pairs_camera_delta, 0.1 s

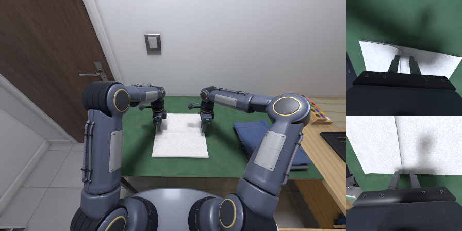R 178 76 757, 0 82 57, 3 -57 82, 28. L -83 71 762, 0 82 58, 3 -58 82, 28. Base. Head 0 49. Camera 1461, 0 -66 -75

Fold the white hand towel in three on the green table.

R: position x=+0 y=-26 z=-1 rotation rx=+5.8 ry=+0.2 rz=-0.2 grip=+12 | L: position x=+0 y=-27 z=+0 rotation rx=+5.9 ry=+0.0 rz=+0.0 grip=+12 | base forward=+0 left=+0 turn_left=+0.0
